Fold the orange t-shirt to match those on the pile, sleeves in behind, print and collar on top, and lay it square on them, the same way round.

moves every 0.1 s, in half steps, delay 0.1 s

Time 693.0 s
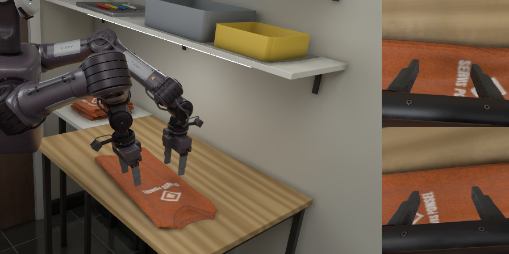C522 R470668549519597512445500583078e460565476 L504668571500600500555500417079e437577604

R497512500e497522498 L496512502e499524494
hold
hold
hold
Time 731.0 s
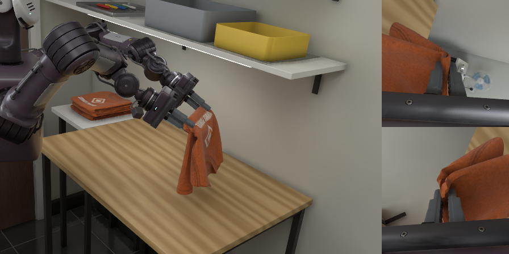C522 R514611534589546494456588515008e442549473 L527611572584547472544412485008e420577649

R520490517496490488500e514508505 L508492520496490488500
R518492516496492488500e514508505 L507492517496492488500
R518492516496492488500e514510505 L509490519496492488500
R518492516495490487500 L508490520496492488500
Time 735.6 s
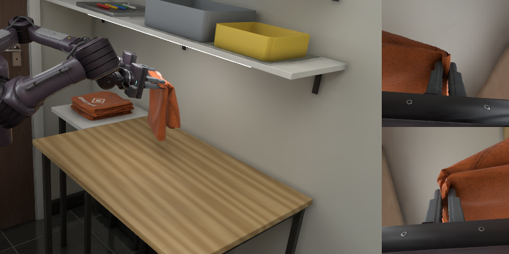C522 R487606618585517549483598495008e447563517 L476606656594518529517402505008e341582675

R483492510 B502532559
B503536566
B503538569
B502537568
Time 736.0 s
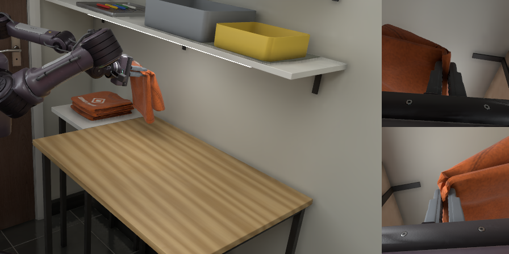C522 R460606661574517565485598491008e441563558 L441606696586517547515401509008e302582687

B502534564
B502530557
B502525547
B502518534
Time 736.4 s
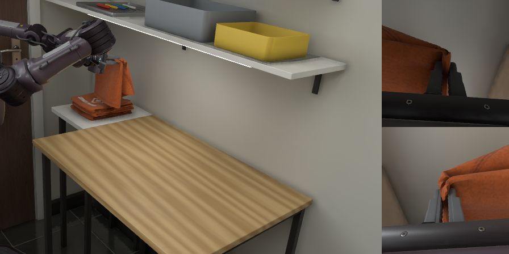C522 R432606691562517577487598489008e433563582 L408606722577517561513401511008e277582690

B502509519
hold
hold
hold
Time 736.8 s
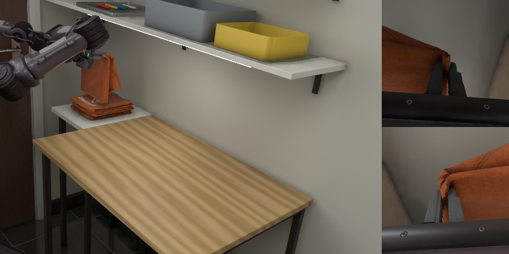C522 R420606702556517581487598488008e428563593 L393606731573517566512401512008e265582690

hold
hold
hold
hold
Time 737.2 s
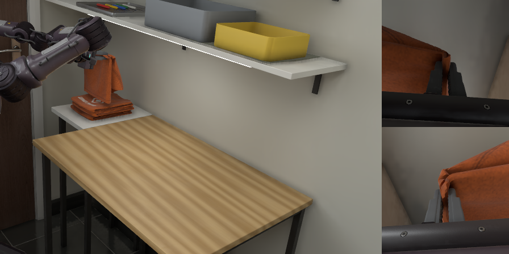C522 R421606701556517581487598488008e429563593 L394606731573517566512401512008e266582690

hold
hold
hold
hold
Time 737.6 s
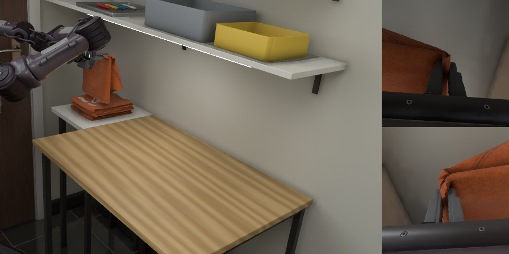C522 R421606701556517581487598488008e428563593 L394606731573517566513401512008e266582690

hold
hold
hold
hold
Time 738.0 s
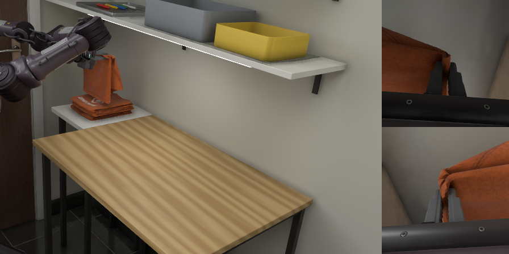C522 R421606701556517581487598488008e428563593 L394606731573517566513401512008e266582690

hold
hold
hold
hold
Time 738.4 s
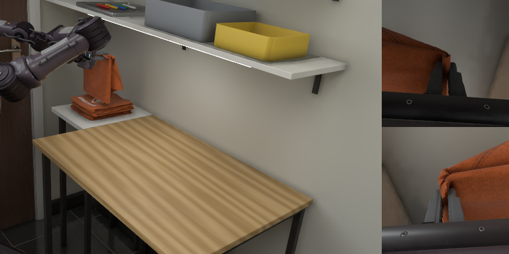C522 R421606701556517581487598488008e428563593 L394606731573517566513401512008e266582690

R500498500 L500498500
R504498505 L504498505
R510498510 L510498510
R514498515501500498500 L514498515501500498500
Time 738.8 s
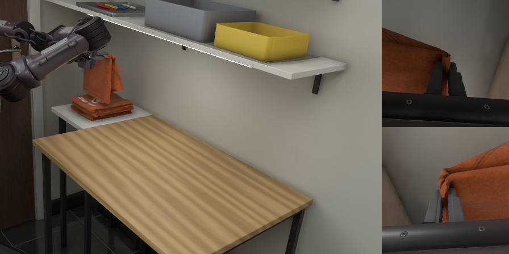C522 R421606702556517581487598488008e429563593 L395606731573517566512401512008e266582690

R519498518 L519498521
R522500521501500498500 L523498523501500498500
R526498526 L527498524
R529498528501500498500 L527498527501500498500
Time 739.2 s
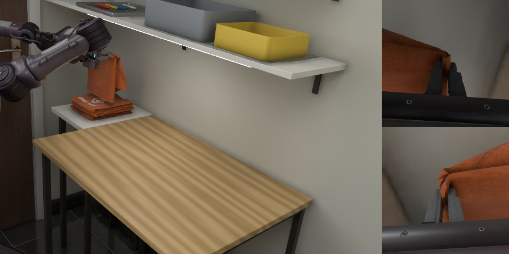C522 R427606707556516581488599489008e429564592 L400606737573516566512401511008e272583690

R529498528502498497500 L529498528502500497500
R531498529 L530498531e538506495
R531496529501500498500e505516513 L532498530501502498500e543506494
R528498530501500498500e510524514 L531496529502500497500e543510494
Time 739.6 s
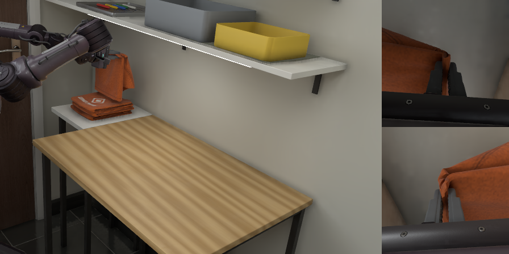C522 R433606713556514581489599490008e429564593 L407606743573515566511401510008e278584690

R528500530502500497500e506518516 L528500530
R527498527e497506518 L526496529501500498500
R523498523 L523496523
R518496520501500498500 L518498520501500498500
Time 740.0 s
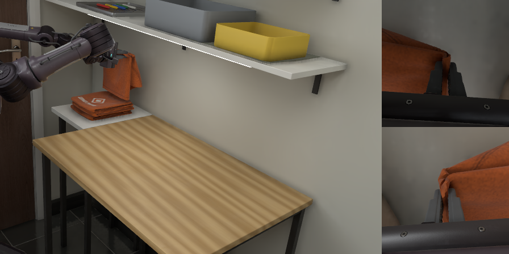C522 R441607720557513581490599491008e431568595 L414606750574513566510401509008e287586688

R514496515 L514498515
R511498513 L512498511
R509500509 L507500507501500498500
R505502506 L505502506
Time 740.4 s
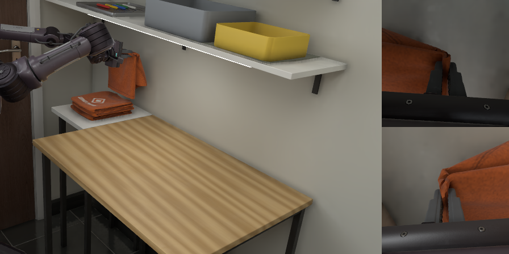C522 R445606725557512581491599492008e430568598 L418606754574513566509401509008e293588686

R504506505 L503506507
R504508505 L504508505
R505508503 L502510504
R504510505 L502510504
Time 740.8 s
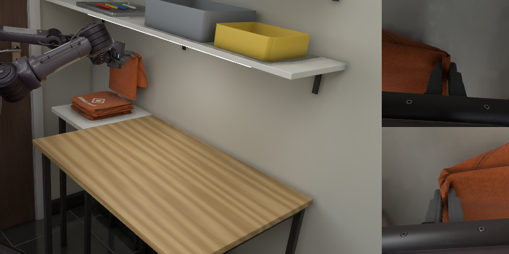C522 R447608726557512581491599492008e430568599 L420608756574512566509401508008e295590686

R502512504 L502512504
R502512501 L502512501
R502510501 L502510501
R502506501 L500508500
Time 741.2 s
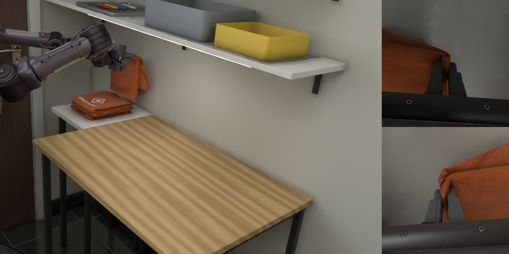C522 R448611727557512581491599492008e429570601 L422611757574512566509401508008e298593685

R500504500 L497506500
R497502500
hold
R497498498 L497498498
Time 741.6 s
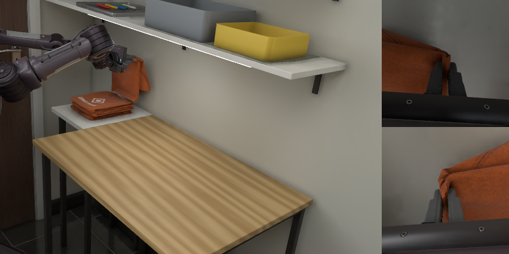C522 R449613728557512581491599492008e429570601 L422613757574512566509401508008e298593685

hold
hold
hold
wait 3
R498494499 L497494498
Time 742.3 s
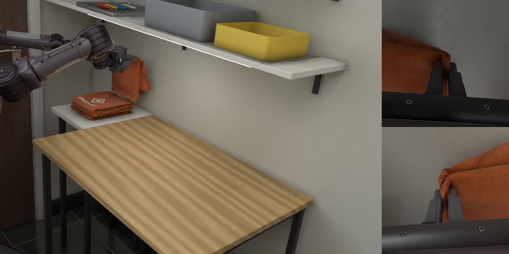C522 R449613728557512581491599492008e429570601 L422613757574512566509401508008e298593685

R498490499 L497490498
R498486499 L496486499
R497484500 L496484499
R497482500 L497482500
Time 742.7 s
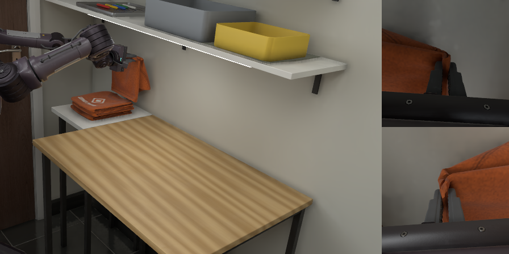C522 R449611728557512581491599492008e429570601 L422611758574512566509401508008e298592685

R498482499 L498484499
R500484497 L497486498
R498488499 L497488498
hold
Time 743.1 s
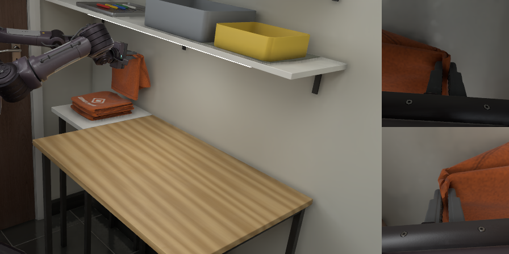C522 R449608728557512581491599492008e429569600 L423608758574512566509401508008e299591685

hold
hold
R497498498
hold
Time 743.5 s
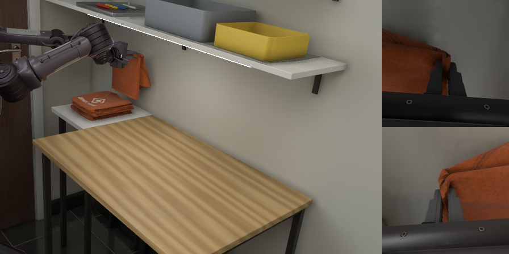C522 R449608728557512581491599492008e429569600 L423608758574512566509401508008e299591685

R495498497 L494496498
hold
R497496498
hold
hold
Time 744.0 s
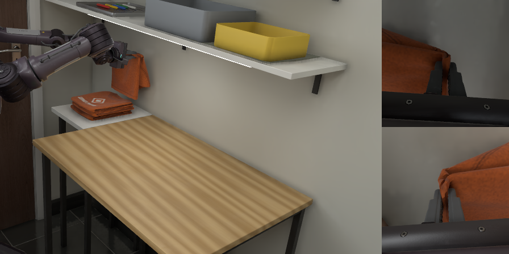C522 R449608728557512581491599492008e429569600 L422608758574512566509401508008e299591685

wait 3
R495500497 L493500495
R493504495 L492504494
R492506494 L492506494
R490506493 L490508493
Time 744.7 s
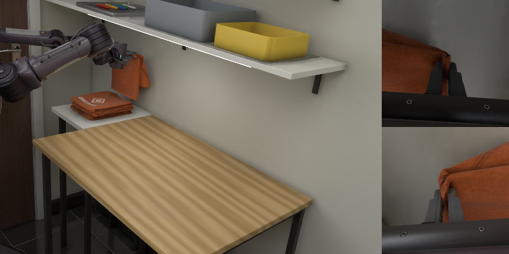C522 R448609728557512581491599492008e429569600 L422609757574512566509401508008e298591685

R489506492 L489506492500500500500
R490506490 L487506491
R488506489499500502500 L485504490499500502500
R485504490 L485504490498500503500
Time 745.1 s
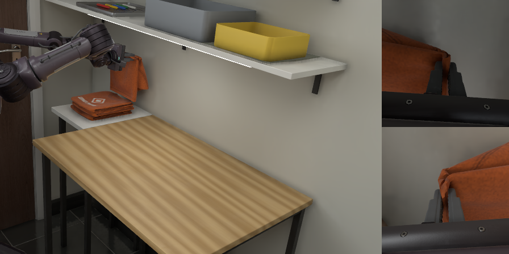C522 R447611726557512581491599491008e430569599 L420611756574513566509401509008e296592686

R484504488499500502500 L486504488498500503500e494496501
R485506487496500502500 L485508487498500503500e494494501
R485508487496500502500 L483510486496500502500
R485510487498500503500 L482510487496500502500
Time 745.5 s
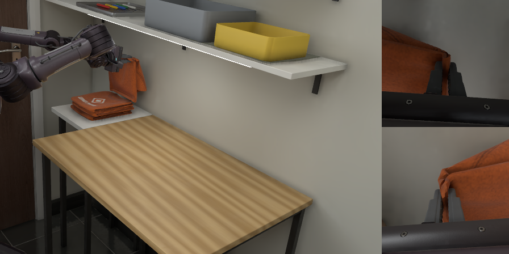C522 R444612724556515581488599489008e430569598 L417613753573516566512401511008e293590687

R483512486497500505500 L482510487498500503500
R483514486495500504500 L483514486497500505500
R482514484495500504500 L483514483495500504500
R482516484495500504500 L482514484495500504500
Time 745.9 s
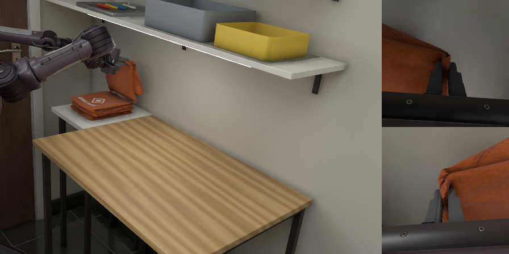C522 R440616720556520581485598486008e431570597 L414616750573521565515402514008e288589688

R482516484495500504500 L480516486497500505500
R482516484495500504500 L480518483495500507500
R482516484495500507500 L480518483494500505500
R482516484495500507500 L482516484495500504500
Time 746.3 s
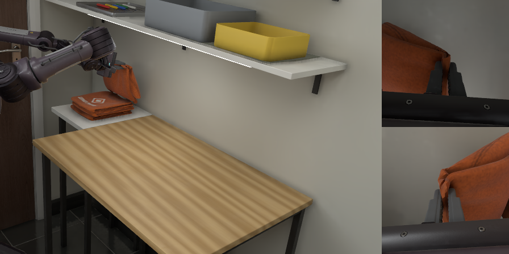C522 R437620717555525580481597483008e432571597 L410620747572526565519403518008e284589689

R480518483495500504500 L482518484497500505500
R482520484495500504500 L480520486497500505500
R480520486495500504500 L482520484495500504500
R482520484495500504500 L482520484495500504500e494498501
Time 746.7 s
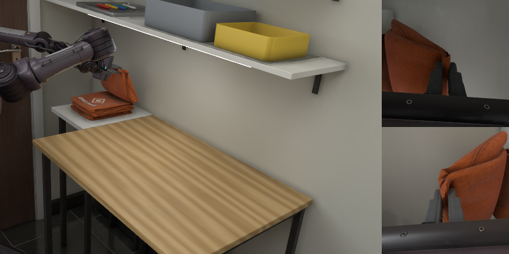C522 R434624714554529579478595480008e432572597 L407624744571530564522405520008e282589690

R480520483497500505500 L482522484497500505500
R480520483497500505500 L482520484497500505500
R482522484495500504500 L480522483494500505500
R480522486495500504500 L480522483494500505500
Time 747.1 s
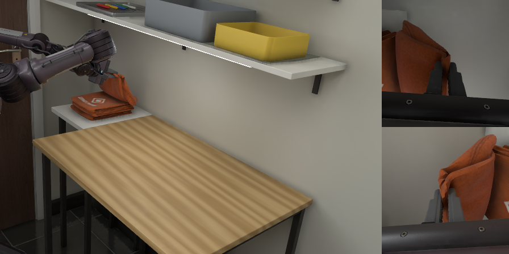C522 R430629711553534578474594477008e433573597 L404629741570535563526406523008e279589690

R482522484495500504500 L482522484497500505500
R482522484495500507500 L483522486497500505500
R483522483495500507500 L482522484495500504500
R482522484495500504500 L482522484495500504500
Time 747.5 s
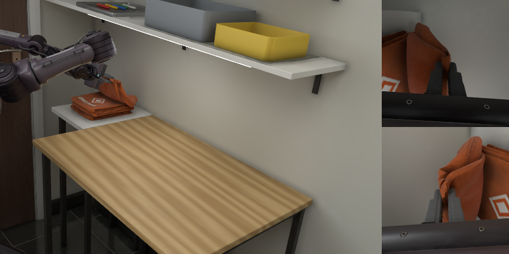C522 R426636707551539577470592473008e433574598 L399635737568540561529408527008e276590691

R483522486495500504500 L482522484497500505500
R483522486495500504500 L483522486497500505500
R482524484495500507500 L483524486495500507500
R482522484495500507500 L482524484495500507500
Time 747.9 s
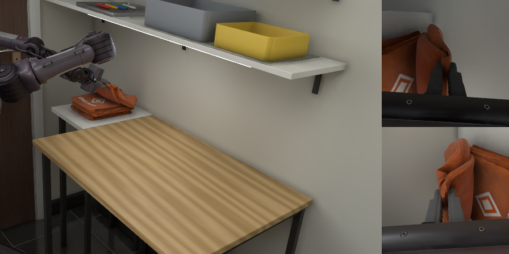C522 R423640705550543575468590470008e433575599 L397640734567544560533410529008e275591692

R483522486495500504500 L483522486495500504500e497500500
R483522486495500504500 L483522486495500504500
R483522486497500505500 L483522486497500505500
R483522486497500505500 L483524486497500505500
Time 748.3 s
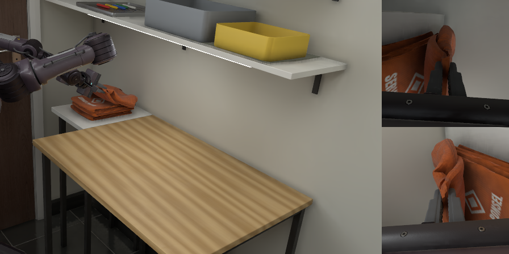C522 R420646702548547574464588468008e433576601 L393646731565548558536412532008e273591692

R483522486495500504500 L483522486497500505500
R483522486495500504500 L483522486
R483522486497500505500 L485522487496500502500
R485522487498500503500 L485522487495500504500
